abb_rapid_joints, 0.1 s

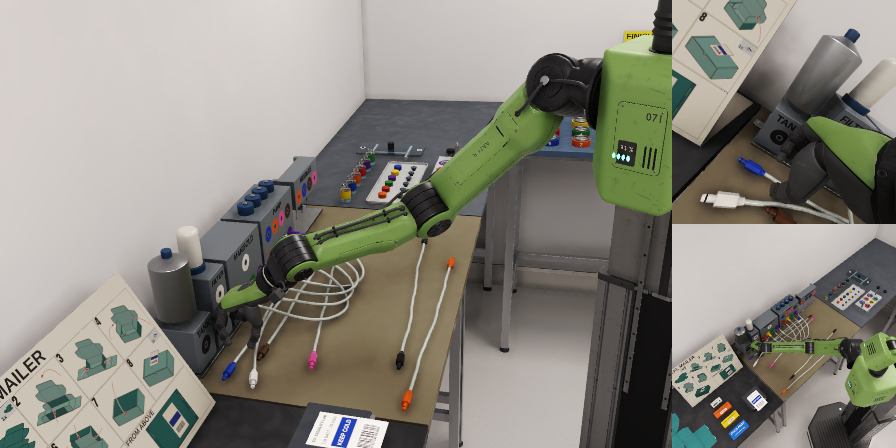R joints 21 35 65 -61 56, 547 -549 917, 8 -7 -99, 48 -87 10, 37, tips 15 23 125, 24 67 125, 7 83 126, -10 40 66. Torso joints 829. Base. Camera 1184 466 1720, -60 -67 -43, -72 69 -6
MoveAbsJ [21.0,35.5,65.0,-61.0,56.2], vmax, fine, tool0;
g_MoveTo 37.2;
Set_thumb [15.1,22.9,124.7];
Set_index [23.7,67.0,125.4];
Set_middle [6.9,83.4,125.8];
Set_ring [-9.9,40.4,65.8];
Set_torso [828.5];
Set_base [0.0,0.0,0.0];

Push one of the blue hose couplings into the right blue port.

MoveAbsJ [19.9,37.0,67.7,-63.3,56.8], vmax, fine, tool0;
g_MoveTo 27.8;
Set_thumb [14.9,26.2,124.5];
Set_index [23.7,66.9,125.4];
Set_middle [5.9,69.4,125.8];
Set_ring [-9.9,40.5,65.3];
Set_base [-0.1,0.0,0.0];
